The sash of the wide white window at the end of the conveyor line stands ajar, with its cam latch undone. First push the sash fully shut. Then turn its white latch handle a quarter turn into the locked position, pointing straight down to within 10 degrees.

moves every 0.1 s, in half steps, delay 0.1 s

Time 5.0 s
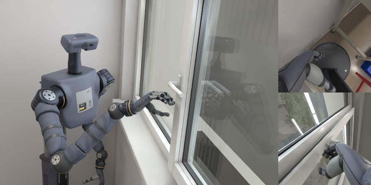C521 R538622530588525460530405508036t515521624i521572625m504572625r488573622l472575609e432687524 L444821654431566469428432514096t515512623i521394624m504394625r487393622l472395602e422716715

R528498508500498506500
R524498507
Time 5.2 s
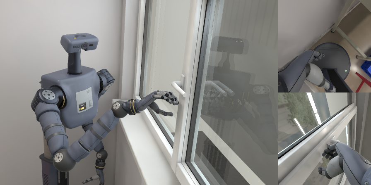C521 R542622531588527461533406508036t515521624i521572625m504572625r488573622l472575609e435685524 L444821655431566469428432514096t515512623i521394624m504394625r487393622l472395602e422716715

R520500506
hold
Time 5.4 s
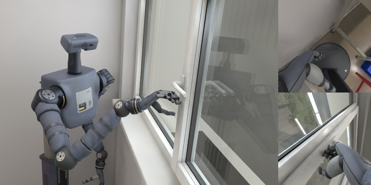C521 R544621531588527461533406508035t515521624i521570625m504572625r488573622l472575609e437684525 L444821655432566469428432514096t515512623i521394624m504394625r487393622l472395602e422716715

R511504503i500504501
hold
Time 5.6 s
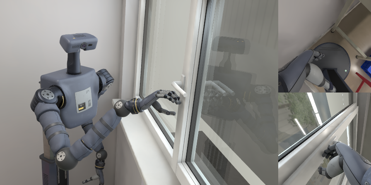C521 R544621531588527461533406508034t515521624i521569625m504572625r488573622l472575609e438684525 L444821654432566470428432514096t515512623i521394624m504394625r487393622l472395602e422716715

Ri501505501
R507504499i501506501
R490500493501498501500i502507501
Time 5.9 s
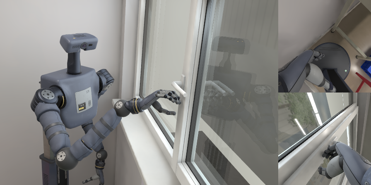C521 R544621531588527461532406508034t515521624i520569625m504572625r488573622l472575609e438684525 L444821654432566469428432514096t515512623i521394624m504394625r487393622l472395602e422716715

R470492482503496503500i502508501e460486469
R452478469503494503500i501503501e445474456
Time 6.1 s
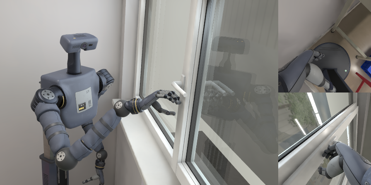C521 R543621531588528462533406508036t515521624i521572625m504572625r488573622l472575609e437684524 L444821655432566469428432514096t515512623i521394624m504394625r487393622l472395602e422716715

R442466459503492500500i500498500e441464455
R446456455503492500500e443456458
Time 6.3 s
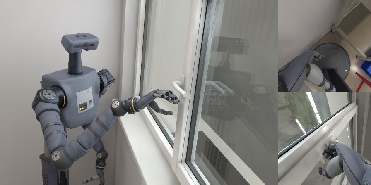C521 R539619528589529464534406508038t515521624i522576626m504572625r488573622l472575609e431681520 L445821655431566469428432514096t515512623i521394624m504394625r487393622l472395602e422716715

R460450455503492500500i499497499e449446460
R479446453503492500500e462442468
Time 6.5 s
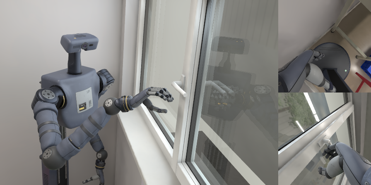C521 R533615523590529467533406508037t515521624i522574626m504572625r488573622l472575609e425676515 L444821654431566470428432514096t515512623i521394624m504394625r487393622l472395602e422716715

R493444453503492503500e474438475
R507442453503492503500e487436482
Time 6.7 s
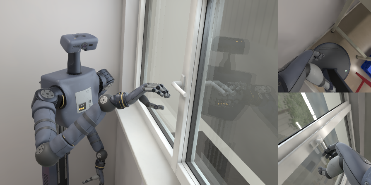C521 R530609518591529470533406508036t515521624i521572625m504572625r488573622l472575609e421670512 L444821654431566470428432514096t515512623i521394624m504394625r487393622l472395602e422716715

R520446455503490500500
R534458463503492500500
